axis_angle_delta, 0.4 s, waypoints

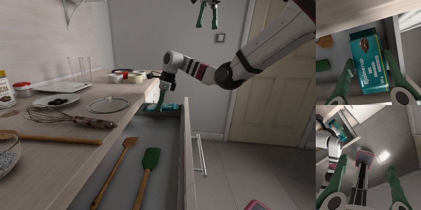R 525 45 444, 0 0 -100, 0 -100 0, 100. L 549 299 100, 16 19 -97, 72 -70 -2, 75. Camera 30 686 356, 75 -55 -37, -59 -81 0

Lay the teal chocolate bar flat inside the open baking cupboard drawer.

right position: 0.0 0.0 0.0
left position: -0.8 1.7 -6.7; rotation: 0.62 -0.78 -0.05 7.0; gripper: 7.0
